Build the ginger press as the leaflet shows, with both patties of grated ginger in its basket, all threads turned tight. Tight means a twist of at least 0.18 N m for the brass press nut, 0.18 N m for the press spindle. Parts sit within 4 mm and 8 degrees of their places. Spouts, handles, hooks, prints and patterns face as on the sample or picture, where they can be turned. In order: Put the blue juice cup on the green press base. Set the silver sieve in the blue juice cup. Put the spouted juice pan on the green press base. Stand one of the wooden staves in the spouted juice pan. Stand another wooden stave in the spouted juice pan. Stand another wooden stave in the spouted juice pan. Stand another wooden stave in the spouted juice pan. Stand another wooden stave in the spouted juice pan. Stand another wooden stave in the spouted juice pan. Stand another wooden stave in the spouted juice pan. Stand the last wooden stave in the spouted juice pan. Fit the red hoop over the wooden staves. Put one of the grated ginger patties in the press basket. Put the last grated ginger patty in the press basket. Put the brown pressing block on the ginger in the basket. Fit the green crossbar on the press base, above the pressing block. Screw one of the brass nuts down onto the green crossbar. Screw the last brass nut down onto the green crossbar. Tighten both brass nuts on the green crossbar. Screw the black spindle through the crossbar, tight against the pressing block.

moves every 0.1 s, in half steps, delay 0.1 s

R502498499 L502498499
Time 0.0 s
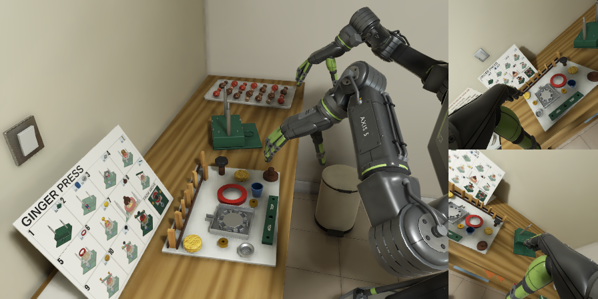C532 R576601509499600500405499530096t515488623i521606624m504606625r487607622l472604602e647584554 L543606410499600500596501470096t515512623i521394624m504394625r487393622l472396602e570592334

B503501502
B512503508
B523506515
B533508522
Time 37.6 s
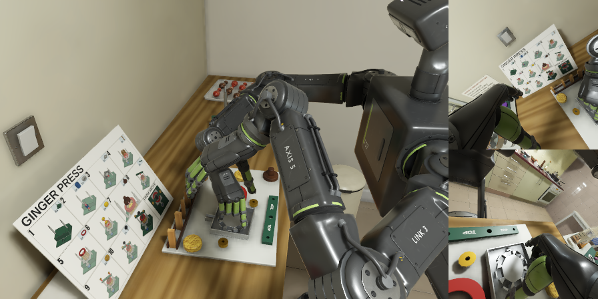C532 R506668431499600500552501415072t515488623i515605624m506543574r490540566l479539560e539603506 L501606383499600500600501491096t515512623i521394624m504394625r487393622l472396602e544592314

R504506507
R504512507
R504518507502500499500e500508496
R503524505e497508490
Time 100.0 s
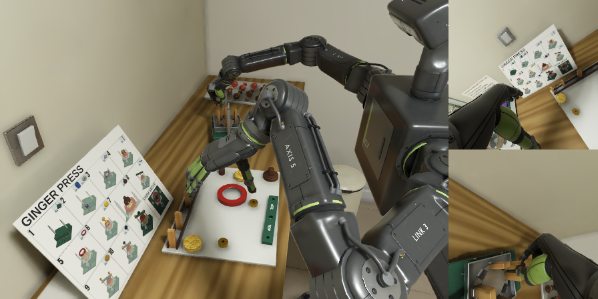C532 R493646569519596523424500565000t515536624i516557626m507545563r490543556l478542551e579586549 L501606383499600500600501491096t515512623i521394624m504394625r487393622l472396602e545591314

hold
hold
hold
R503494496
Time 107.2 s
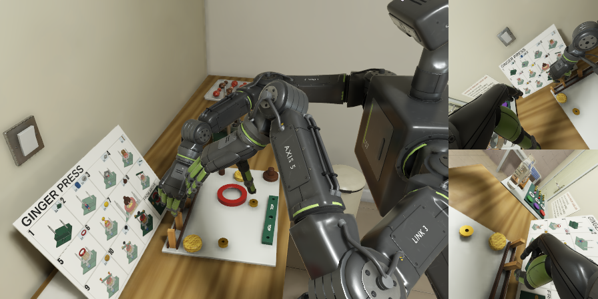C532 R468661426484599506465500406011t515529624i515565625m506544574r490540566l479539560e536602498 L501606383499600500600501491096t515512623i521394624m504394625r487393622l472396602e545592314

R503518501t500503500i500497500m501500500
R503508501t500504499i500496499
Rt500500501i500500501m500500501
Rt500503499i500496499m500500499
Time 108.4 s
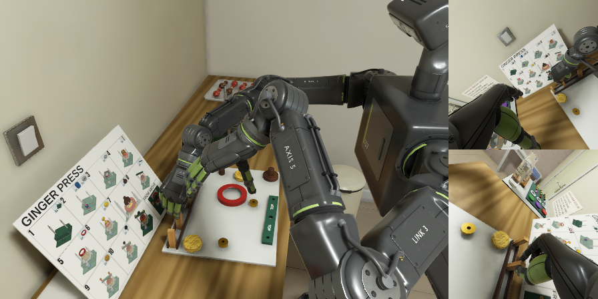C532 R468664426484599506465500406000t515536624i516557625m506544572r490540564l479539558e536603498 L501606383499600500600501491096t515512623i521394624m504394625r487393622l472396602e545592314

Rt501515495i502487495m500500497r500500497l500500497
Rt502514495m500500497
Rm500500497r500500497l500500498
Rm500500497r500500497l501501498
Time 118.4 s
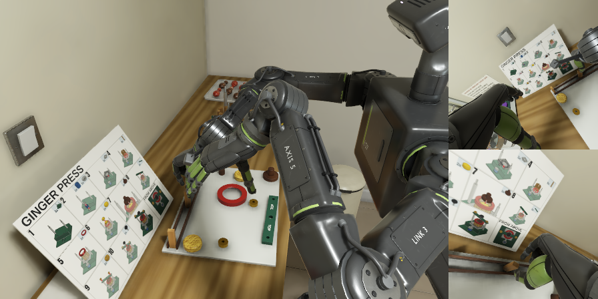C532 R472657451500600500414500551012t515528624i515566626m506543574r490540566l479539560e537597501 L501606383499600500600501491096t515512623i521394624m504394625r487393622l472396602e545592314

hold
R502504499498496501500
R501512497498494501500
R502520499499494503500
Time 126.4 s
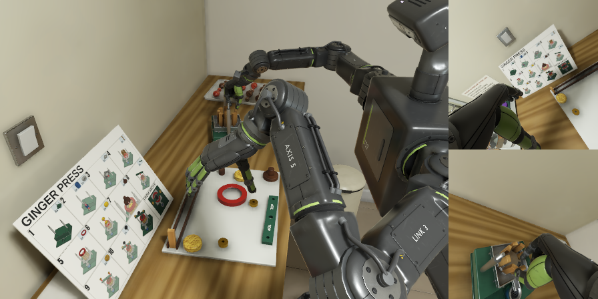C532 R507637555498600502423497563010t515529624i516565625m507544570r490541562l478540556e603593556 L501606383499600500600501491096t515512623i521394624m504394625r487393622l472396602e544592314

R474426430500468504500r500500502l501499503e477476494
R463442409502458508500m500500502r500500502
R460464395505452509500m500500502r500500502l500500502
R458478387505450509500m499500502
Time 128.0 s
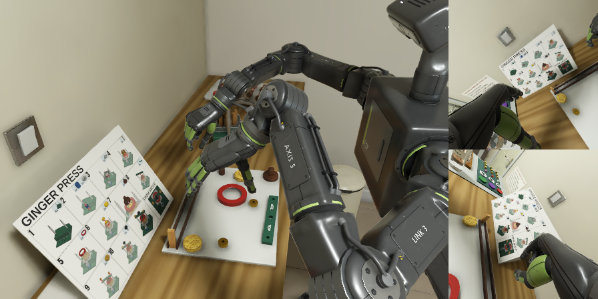C532 R477635460470595505429481432012t515528625i516566625m507543574r490540566l479539560e557589534 L501606383499600500600501491096t515512623i521394624m504394625r487393622l472396602e544592314

R477538388513456509500
R477538388513456509500e435514416
R480540389515458508500e442512413
R480542394516460510500e448516407
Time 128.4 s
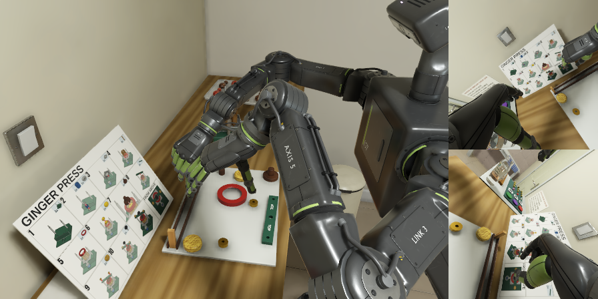C532 R472644435463593504456487411012t515528625i516566625m507543574r490540566l479539560e543592516 L501606383499600500600501491096t515512623i521394624m504394625r487393622l472396602e544592314

R479542396516462510500
R482540406515466508500
R486534424512472505500
R490530445509478504500
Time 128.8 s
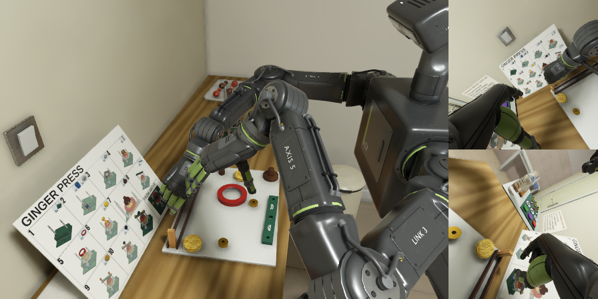C532 R467653414458591505481496402012t515528625i516566625m507543574r490540566l479539560e535598496 L501606382499600500600501491096t515512623i521394624m504394625r487393622l472396602e544592314

R493518463506486504500
R496510479504492503500
R501504493
R504500498
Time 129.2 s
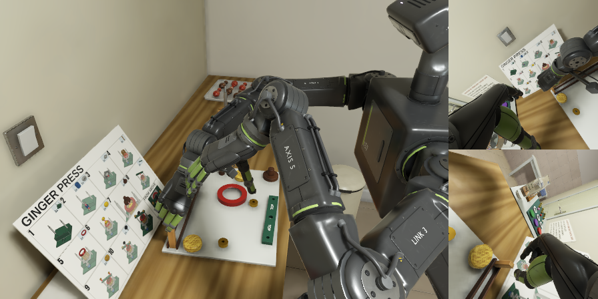C532 R466657408456590505489499401012t515528625i516566625m507543574r490540566l479539560e534601489 L501606383499600500600501491096t515512623i521394624m504394625r487393622l472396602e544592315

hold
hold
hold
hold
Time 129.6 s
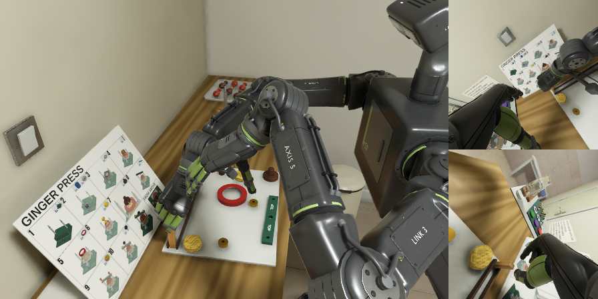C532 R466657408456590504489499401012t515528625i516566625m507543574r490540566l479539560e534601489 L501606383499600500600501491096t515512623i521394624m504394625r487393622l472396602e544592315

R504498507
hold
hold
hold
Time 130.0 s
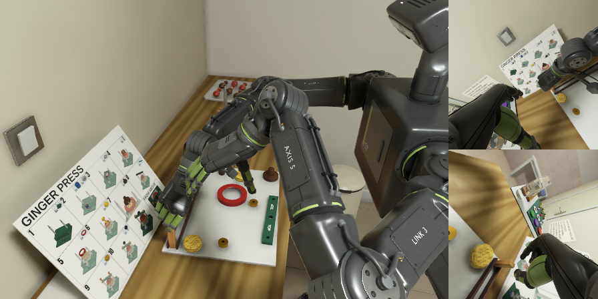C532 R466657409456590505488499401012t515528625i516566625m507543574r490540566l479539560e534601489 L501606383499600500600501491096t515512623i521394624m504394625r487393622l472396602e544592315

R504504503
R506512504
R505522506
R504526504t500504500i500497501e499512494
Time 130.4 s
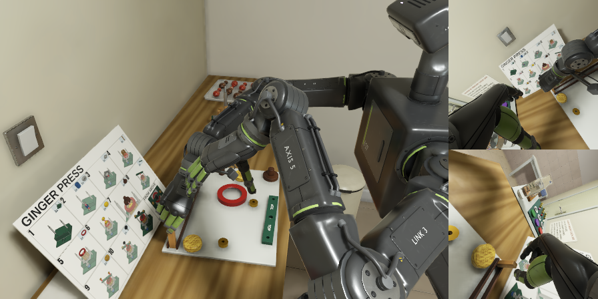C532 R466660409456590504488499401012t515528625i516566625m507543574r490540566l479539560e534603490 L501606383499600500600501491096t515512623i521394624m504394625r487393622l472396602e544592315

R504524503
R504516503t500502499i499500500
R504508503t500501500i500498500
hold
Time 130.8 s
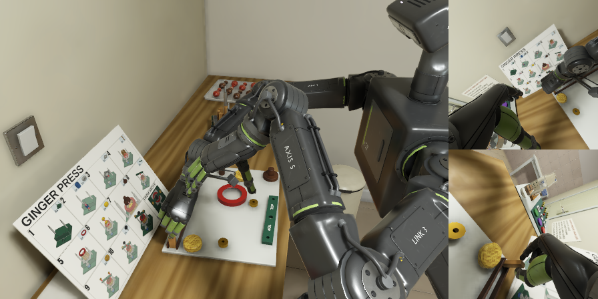C532 R466664409456590504488499401007t515531624i515564626m507543574r490540566l479539560e534604489 L501606383499600500600501491096t515512623i521394624m504394625r487393622l472396602e544592314

R503498501i500498500
Rt500505500i501493500
Rt500506500
Rt500506500i501493500
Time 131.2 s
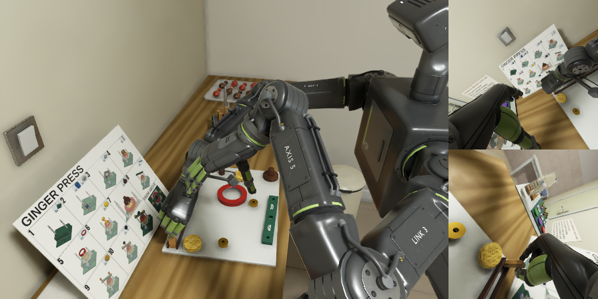C532 R466664409456590505488499401002t515534625i516559626m507543574r490540566l479539560e534604489 L501606383499600500600501491096t515512623i521394624m504394625r487393622l472396602e544592314

Rt500502499i500497499
Rt500506498i501492497m500500499r500500499l500500499
Rt501512496i502487495m500500497r500500497l501500497
Rt502516494i503485494
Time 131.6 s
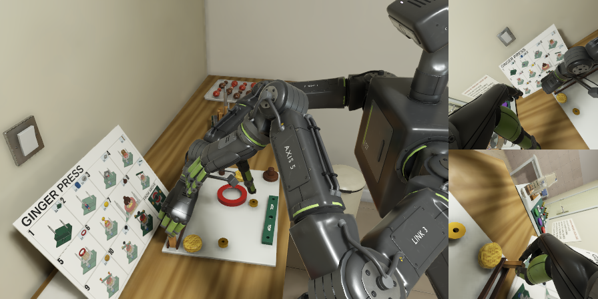C532 R466664409456590505488499401000t515535625i516557626m507543573r490540565l479539559e534604489 L501606383499600500600501491096t515512623i521394624m504394625r487393622l472396602e544592314

Rm500500497r500500497l501501497
Ri502485495m500500497r500500497l501501497
Ri501485494m500500497
Rm500500497r500500497l500500498
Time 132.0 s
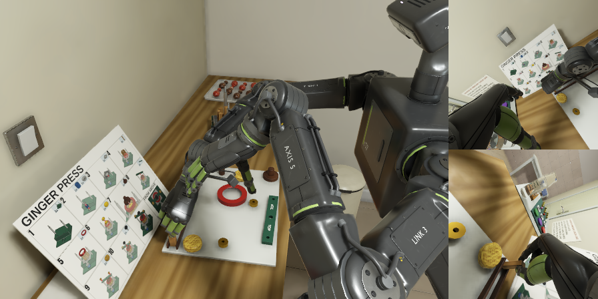C532 R466664409456590505488499401000t515536624i516557626m507543569r490540561l479540555e534604489 L501606383499600500600501491096t515512623i521394624m504394625r487393622l472396602e544592314

Rt502514496i502484494m500500497r500500497l500500498
hold
R504492503m500500497r500501498l500501498
R504482503
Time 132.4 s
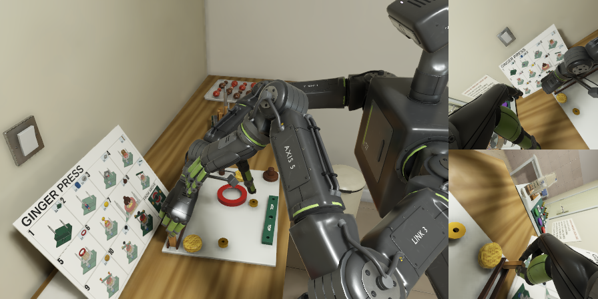C532 R466664409456590505488499401000t515536624i516557626m507544566r490540558l479540553e534604489 L501606383499600500600501491096t515512623i521394624m504394625r487393622l472396602e544592314

R504470504t502515495m500500497r500501498
R506464508
R514462522m500501498r499501499l500501499
R526464543502504499500
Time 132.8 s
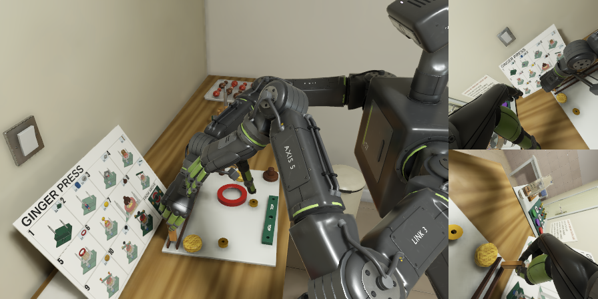C532 R468657412456590505488499401000t515536624i516557626m507544563r490541557l479541552e535600493 L501606383499600500600501491096t515512623i521394624m504394625r487393622l472396602e544592314

R538466566501506497500e517464570
R548470586499508498500r500502499
R553472601499510498500
R554476607501510497500
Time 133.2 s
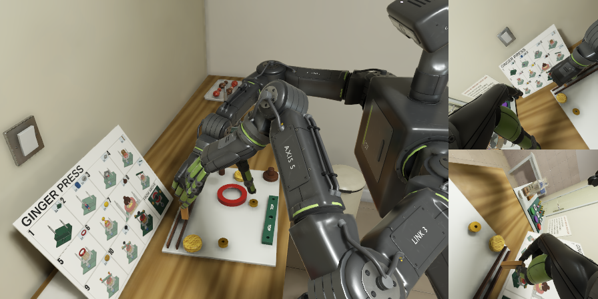C532 R477651429457590507482500402000t515536624i516557626m507545563r490543556l478542551e541593512 L501606383499600500600501491096t515512623i521394624m504394625r487393622l472396602e544592314

R554478611501512497500e561478597
R554480611501512497500e566484590
R553482612501512497500e577488589
R550484612499512498500e581492580
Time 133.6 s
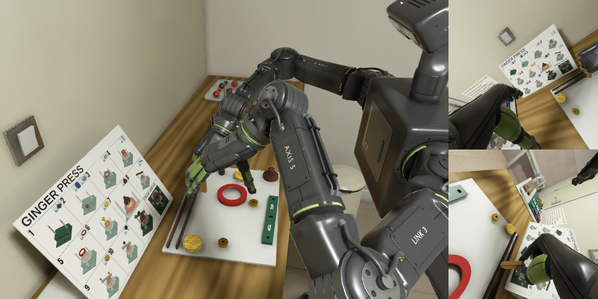C532 R488646453458590511474500403000t515536624i516557626m507545563r490543556l478542551e555590533 L501606383499600500600501491096t515512623i521394624m504394625r487393622l472396602e545592314

R549488614501512497500e586496573
R546486613502512499500
R546488613502512499500
R544488612499512498500
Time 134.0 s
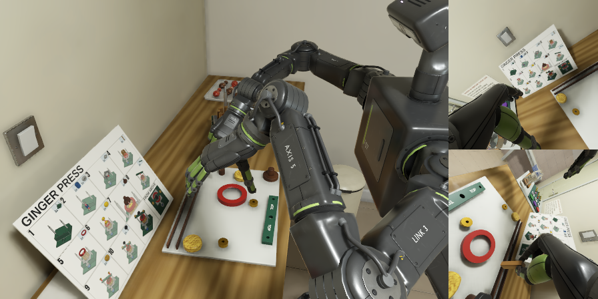C532 R498644479460590515465500406000t515536624i516557626m507545563r490543556l478542551e576590548 L501606383499600500600501491096t515512623i521394624m504394625r487393622l472396602e545592314

R542490613499512498500
R542492613502512499500
R540492614502512499500
R538492615502512499500
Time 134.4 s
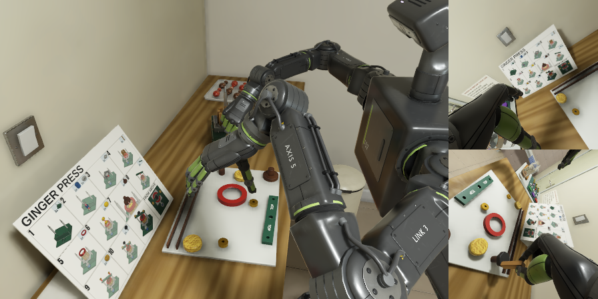C532 R507642505462591518457500410000t515536624i516557626m507545563r490543556l478542551e598593556 L501606383499600500600501491096t515512623i521394624m504394625r487393622l472396602e545592314

R536492616500512500500
R536494614500512500500
R532494616502514499500
R530496617502514499500
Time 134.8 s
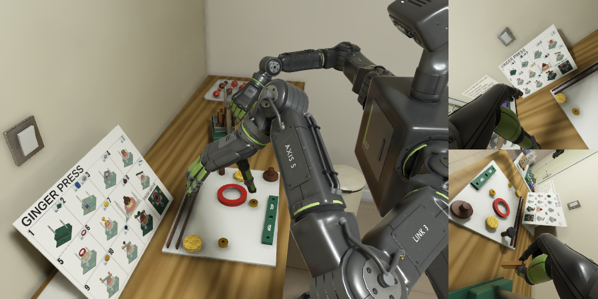C532 R514641531464591522448500414000t515536624i516557626m507545563r490543556l478542551e615595557 L502606383499600500600501491096t515512623i521394624m504394625r487393622l472396602e544592314

R525496620501514502500
R519500618501514502500
R511502614503514501500
R498506606501512502500
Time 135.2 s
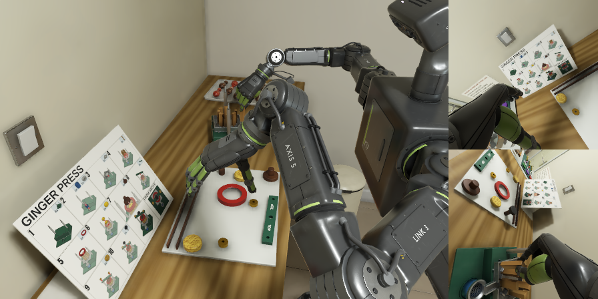C532 R518642557465590526440500420000t515536624i516557626m507545563r490543556l478542551e621595557 L502606383499600500600501491096t515512623i521394624m504394625r487393622l472396602e544592314

R480510584501510502500
R463514555503508501500
R460512527
R469510509
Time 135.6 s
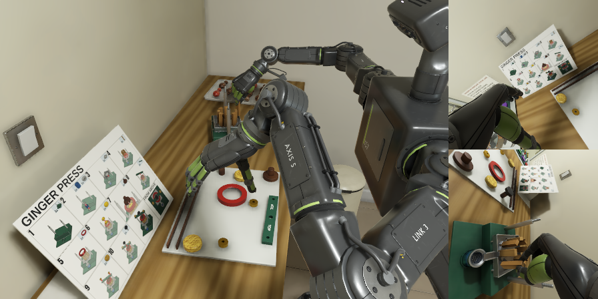C532 R511645571466590528435499424000t515536624i516557626m507545563r490543556l478542551e612595557 L501606383499600500600501491096t515512623i521394624m504394625r487393622l472396602e544592314

R484504499
R496498497
R501496497
hold
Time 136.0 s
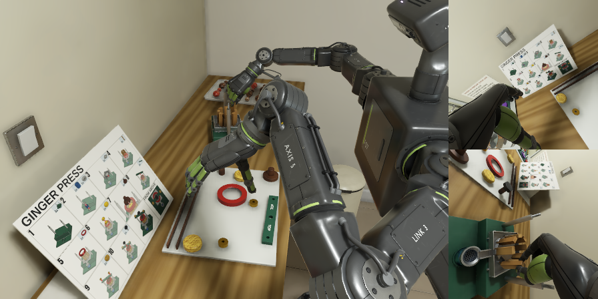C532 R509646571466590528435499424000t515536624i516557626m507545563r490543556l478542551e610595557 L502606383499600500600501491096t515512623i521394624m504394625r487393622l472396602e545592314

hold
hold
hold
R502496495
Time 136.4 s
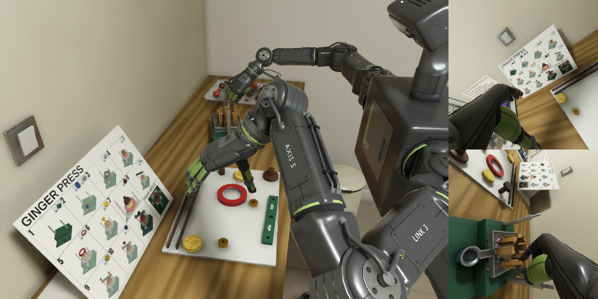C532 R508646571466590528435499424000t515536624i516557626m507545563r490543556l478542551e609595557 L501606383499600500600501491096t515512623i521394624m504394625r487393622l472396602e545592314

R501496493
R502496495
hold
hold
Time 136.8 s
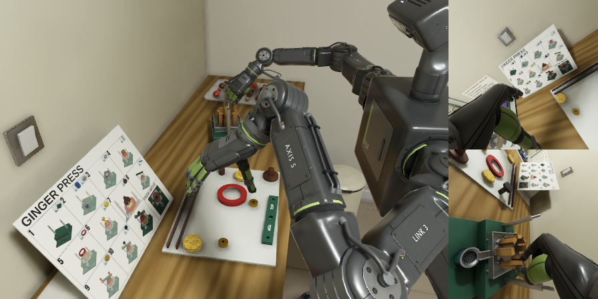C532 R508646571466590528435499424000t515536624i516557626m507545563r490543556l478542551e610595557 L501606383499600500600501491096t515512623i521394624m504394625r487393622l472396602e545592314

R501500493494502501500
R501502488490502503500
R502504490
R502506495498500501500
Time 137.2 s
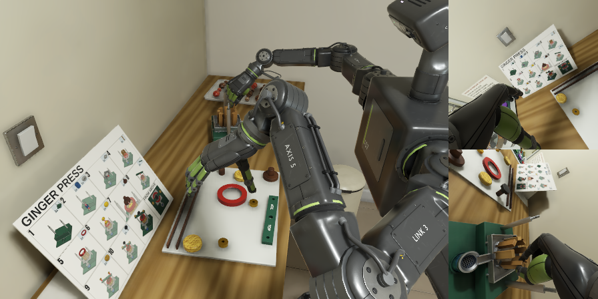C532 R508647569465591524435495424000t515536624i516557626m507545563r490543556l478542551e610595557 L501606383499600500600501491096t515512623i521394624m504394625r487393622l472396602e544592314

R501510497
R501512497
R503512496
R504510498
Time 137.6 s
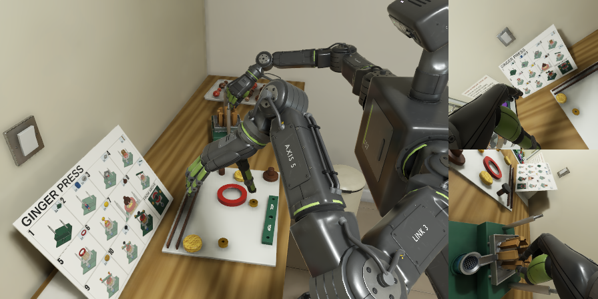C532 R508650569465591524435495424000t515536624i516557626m507545563r490543556l478542551e609596557 L501606383499600500600501491096t515512623i521394624m504394625r487393622l472396602e544592314

hold
hold
hold
Rt501508498i501492498
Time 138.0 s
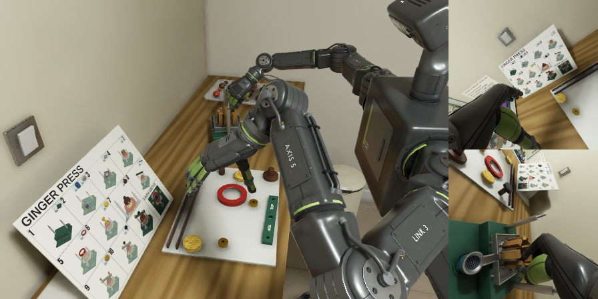C532 R508651569465591524435495424000t515536624i516557626m507545563r490543556l478542551e609596557 L501606383499600500600501491096t515512623i521394624m504394625r487393622l472396602e544592314

Rt500501500i500499500
Rt500498500i500502500
R501498497t500496500i500504500
Rt500493499i499508499m500500502r500499502l500499501
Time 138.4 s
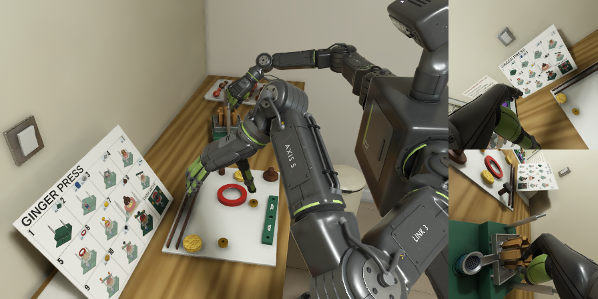C532 R508651569465591524435495424004t515533625i516559626m507545563r490543556l478542551e609596557 L501606383499600500600501491096t515512623i521394624m504394625r487393622l472396602e544592314

Rm500497504r500497503l501497503
Rt500497500i499504499m500499507r500499505l501498505
Rm500500504r500499503
R504494498m500500503r500501505
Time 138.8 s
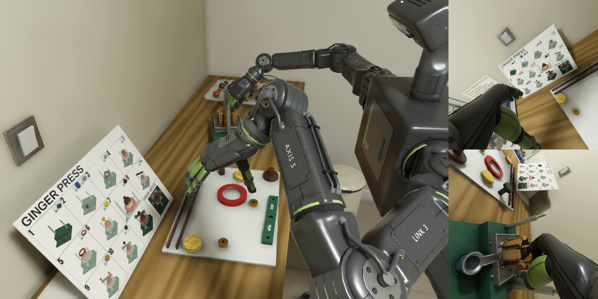C532 R508651569465591524435495424011t515528624i515565625m507543569r490541560l479539555e609596557 L501606383499600500600501491096t515512623i521394624m504394625r487393622l472396602e544592314

R504490498i500499500m499500502r500499505l500500502
R501484497r500499505
R501478497m500500502l500500502
R501478497m500500502
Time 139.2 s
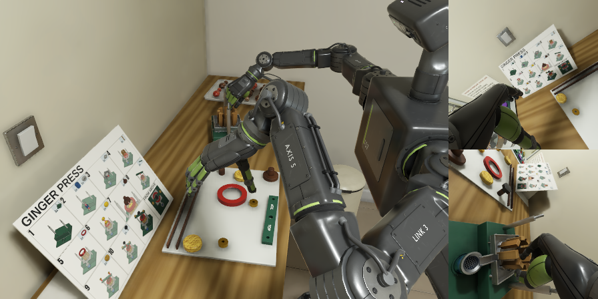C532 R508648569465591524435495424011t515529625i515565625m506543570r490540566l479539557e610595557 L501606383499600500600501491096t515512623i521394624m504394625r487393622l472396602e544592314

R501484497m500500502l500500502
R501488497m500500502
Rm500500502
Rm500501502
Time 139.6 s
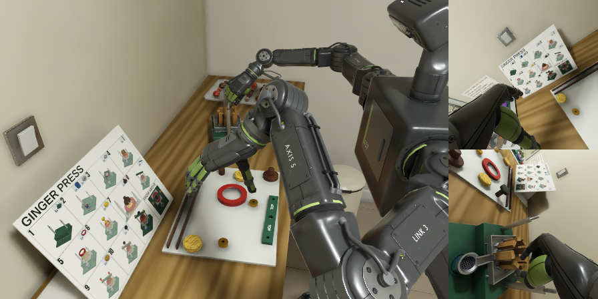C532 R508646569465591524435495424010t515529625i515565625m507542573r490540566l478539559e610595557 L501606383499600500600501491096t515512623i521394624m504394625r487393622l472396602e544592314

hold
hold
Rt500498500i500503500m500501501
Rt500484502i499521500m499504511r500499505l501500502
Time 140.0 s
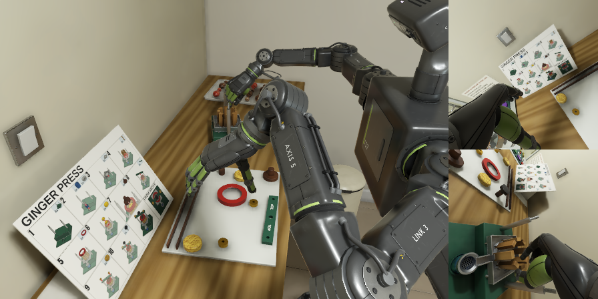C532 R508646569465591524435495424011t515528625i515565625m506543574r490540566l478539559e610595557 L501606383499600500600501491096t515512623i521394624m504394625r487393622l472396602e544592314

Rt500460498i499544494m497527535r498509529l501498514
Rt500445487i502553486m496564539r496543547l497520540
Rt500454483i505545482m497579522r494581536l492562539
Rt498471483i504525486m499559502r496576514l488584511
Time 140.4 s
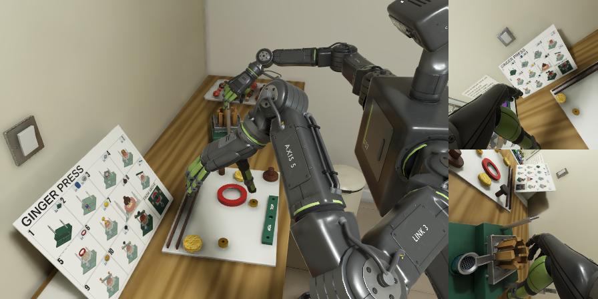C532 R508646569465591524435495424096t515477617i516619614m502598617r486576614l476556599e610595557 L501606383499600500600501491096t515512623i521394624m504394625r487393622l472396602e544592314

Rt500488491i505511493m502528494r502552492l493565489
Rt501494495m502511495r503520491l499530482
Rm501506497r502510494l501508492
R501492497t501507506i500488510m500490509r501490509l503492507
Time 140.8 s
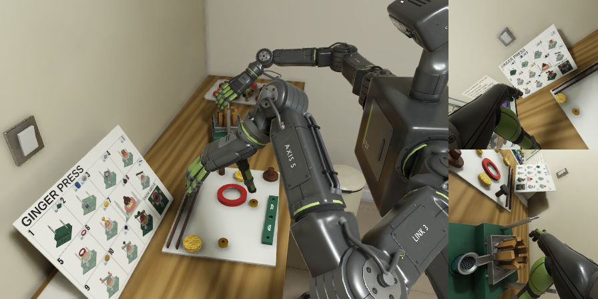C532 R508646569465591524435495424096t515464607i521629607m504629609r487629606l470622587e610595557 L501606383499600500600501491096t515512623i521394624m504394625r487393622l472396602e544592314

R496484497t500512509i500488510m500489510r500489509l502492508
R488470490i500487510m500488510r500488509
R481454480499502498500t499509506i500490507m500489507r500492505l501492506
R478452457496504497500i500493504m500494503l500496504
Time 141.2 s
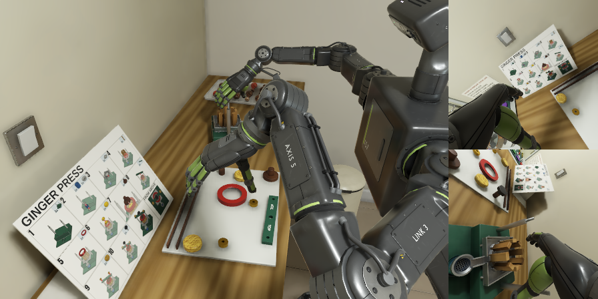C532 R505640567466591524434495425096t515476616i521616619m504616620r487617616l472613596e608595557 L501606383499600500600501491096t515512623i521394624m504394625r487393622l472396602e544592314

R479462432494506496500t500504502i500494503m500494503r500495503l500495504
R484478407490508494500t500503501r500496502
R493492389487512493500t500505503r500497502
R500504381487514493500t500501500i500497501
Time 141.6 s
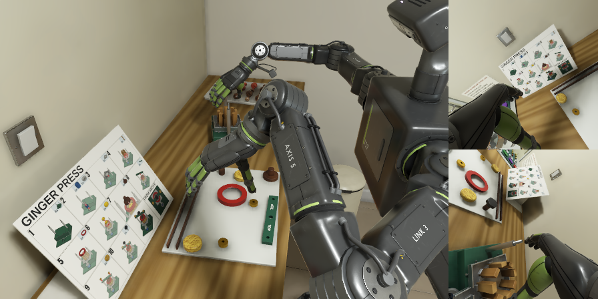C532 R502636548471594520429493430096t515481619i521610622m504610623r488611619l472608600e606594557 L501606383499600500600501491096t515512623i521394624m504394625r487393622l472396602e545592314

R506512378487516491500t500502500i500495502m500498501
R508518379487518491500t500502501i500500501m500500501
R510522378487518491500t500504502i500501500m500499500e474494497 Le501500502
R509524381487520491500t500501502i500502499m500501500e468492494
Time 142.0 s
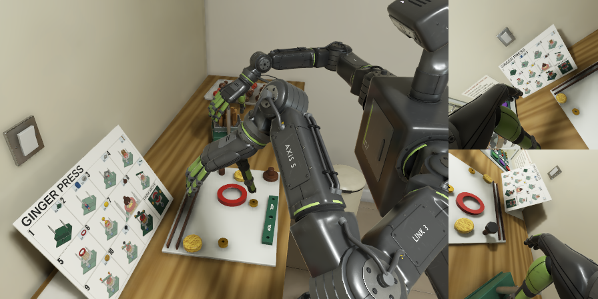C532 R504640522480597514421492440096t515484621i521609623m504609624r488610620l472608600e602594556 L501606383499600500600501491096t515512623i521394624m504394625r487393622l472396602e544592314

R510526383487522491500
R511532385487522491500t500499500m500501500
R509538385488522490500
R507544386488524490500
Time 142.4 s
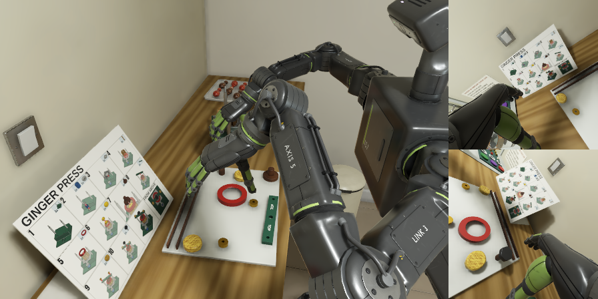C532 R506648497488599508412493454096t515484622i521609622m504610624r488610620l472608600e590594554 L501606383499600500600501491096t515512623i521394624m504394625r487393622l472396602e544592315

R506548389489526492500
R505552394489526492500e407520458
R500556403491524491500e411530453
R499554418492520493500e424536451
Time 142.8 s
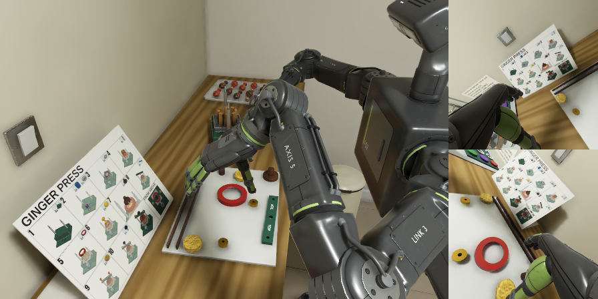C532 R507660473496600502404497471096t515484622i521609622m504610624r488610620l472608600e571600545 L501606383499600500600501491096t515512623i521394624m504394625r487393622l472396602e544592315

R500548437496518496500
R501538457496514497500
R502524472496508497500
R500512487
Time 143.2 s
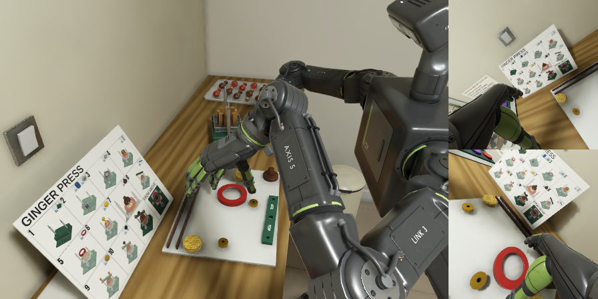C532 R507669462500600499402499481096t515484622i521609622m504610624r488610620l472608600e562606538 L501606383499600500600501491096t515512623i521394624m504394625r487393622l472396602e544592315

hold
hold
R503498501
hold
